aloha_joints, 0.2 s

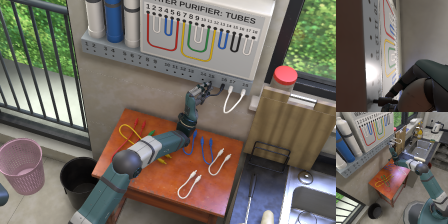R joints 15 49 77 -94 -25, 777 -195 430, 79 -48 39, -20 40 89, 1, tips 11 35 124, 16 58 125, 7 45 63. Torso joints 513. Base. Camera -333 -455 1649, 59 22 -78, 40 -91 4
[0.264, 0.852, 1.352, -1.649, -0.437, 0.01, 0.011, 0.035, 0.124, 0.016, 0.058, 0.125, 0.007, 0.045, 0.063, 0.513, 0.000, 0.000, 0.000]

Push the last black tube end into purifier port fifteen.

[0.261, 0.862, 1.334, -1.640, -0.440, 0.00, 0.017, 0.060, 0.113, 0.020, 0.034, 0.115, 0.007, 0.045, 0.063, 0.513, 0.000, 0.000, 0.000]
